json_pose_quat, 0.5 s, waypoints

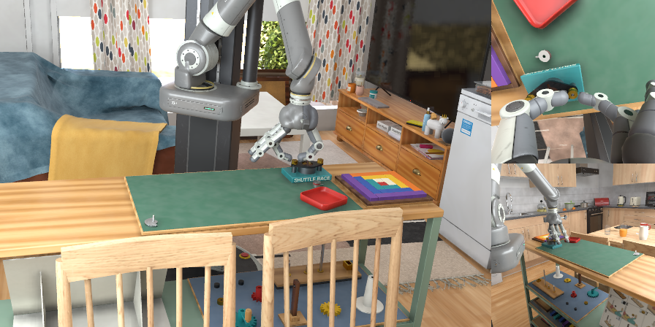R 315 442 908, 0 0 -100, 37 -93 0, 15, tips 0 -20 158, 30 125 157, 0 18 160, -30 125 157. Base. Camera 1933 750 1494, -90 -26 -35, -29 95 6
{"arm": {"position": [0.315, 0.442, 0.908], "rotation": [0.000, -0.983, -0.186, 0.002], "gripper": 0.015, "thumb": [0.000, -0.020, 0.158], "index": [0.030, 0.125, 0.157], "middle": [0.000, 0.018, 0.160], "ring": [-0.030, 0.125, 0.157]}, "base": [0.000, 0.000, 0.000]}

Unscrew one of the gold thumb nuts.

{"arm": {"position": [0.314, 0.442, 0.908], "rotation": [0.001, -0.968, 0.252, 0.000], "gripper": 0.006, "thumb": [0.000, -0.015, 0.158], "index": [0.030, 0.125, 0.156], "middle": [0.000, 0.013, 0.160]}}
